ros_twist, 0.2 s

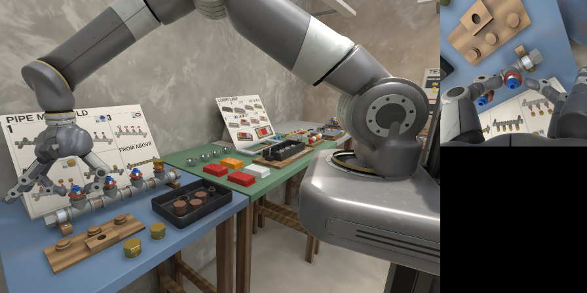R 684 221 933, 0 0 -100, 79 62 0, 39, tips 0 -32 158, 30 125 157, 0 30 160, -30 125 157. Base. Camera 119 510 1199, 45 -85 -27, -88 -47 -1

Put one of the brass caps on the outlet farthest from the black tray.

twist: {linear: {x: 0.000, y: 0.001, z: 0.054}, angular: {x: 0.00, y: 0.00, z: 0.00}}
gripper: {position: 0.039}
thumb: {thumb_x: 0.000, thumb_y: 0.000, thumb_z: 0.000}
index: {index_x: 0.000, index_y: 0.000, index_z: 0.000}
middle: {middle_x: 0.000, middle_y: 0.000, middle_z: 0.000}
ring: {ring_x: 0.000, ring_y: 0.000, ring_z: 0.000}
cmd_vel: {linear: {x: 0.000, y: 0.000}, angular: {z: 0.00}}
